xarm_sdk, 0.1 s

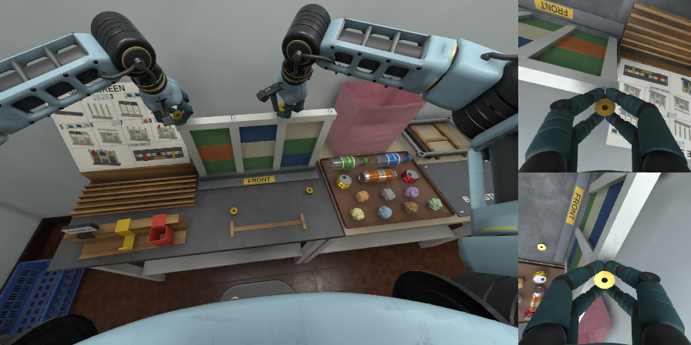R 575 -127 336, 41 0 -91, 82 44 37, 0, tips 19 -8 130, 19 9 130, -19 8 130, -19 -8 130. L 574 172 335, 41 1 -91, -23 97 -10, 0, tips 19 9 130, 19 -8 130, -19 -8 130, -19 9 130. Base. Head -6 55. Camera 127 -7 660, 57 -6 -82, -11 -99 0
right.set_servo_cartesian([575.3, -126.7, 335.6, 158.0, 10.3, 113.9])
right.set_gripper_position(2)
right.move_thumb(18.9, -8.0, 130.2)
right.move_index(18.6, 8.5, 129.7)
right.move_middle(-18.6, 7.9, 130.0)
right.move_ring(-18.6, -7.8, 130.4)
left.set_servo_cartesian([574.1, 171.7, 334.8, -173.9, 23.4, -164.1])
left.set_gripper_position(3)
left.move_thumb(18.6, 8.9, 130.2)
left.move_index(18.6, -7.7, 129.9)
left.move_middle(-18.6, -7.7, 129.9)
left.move_ring(-18.6, 8.8, 129.7)
base.move(0.0, 0.0, 0.0)
head.move(-6.1, 54.6)

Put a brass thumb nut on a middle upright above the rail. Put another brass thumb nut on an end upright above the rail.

right.set_servo_cartesian([575.5, -127.4, 332.0, 159.6, 13.4, 122.3])
right.set_gripper_position(0)
right.move_thumb(18.5, -7.1, 129.7)
right.move_index(18.6, 4.7, 127.9)
right.move_middle(-18.6, 7.1, 129.9)
right.move_ring(-18.6, -5.3, 129.4)
left.set_servo_cartesian([574.3, 170.9, 331.1, -171.6, 22.8, -158.5])
left.set_gripper_position(0)
left.move_thumb(18.5, 8.3, 130.0)
left.move_index(18.6, -5.8, 129.2)
left.move_middle(-18.6, -5.9, 129.2)
left.move_ring(-18.6, 6.9, 129.0)
